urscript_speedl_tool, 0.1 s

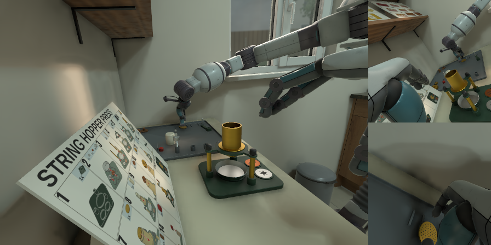R -36 319 972, 0 100 0, -5 0 100, 29, tips 24 24 133, 24 93 135, 8 54 93. L 198 110 251, -27 90 35, 54 45 -71, 119, tips 21 14 152, 30 -130 154, 6 -130 154. Base. Camera 344, -2 30 95, 100 7 0

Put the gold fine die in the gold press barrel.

speedl(in_tool([0.002, -0.009, 0.020, -0.03, 0.28, 0.00]), a=5) # right
rq_move(192) # right
set_thumb([0.000, 0.000, 0.000]) # right
set_index([0.000, 0.000, 0.000]) # right
set_middle([0.000, 0.000, 0.000]) # right
speedl(in_tool([0.000, 0.000, 0.000, 0.00, 0.00, 0.00]), a=5) # left
rq_move(0) # left
set_thumb([0.000, 0.000, 0.000]) # left
set_index([0.000, 0.000, 0.000]) # left
set_middle([0.000, 0.000, 0.000]) # left
set_base([0.000, 0.000, 0.00])
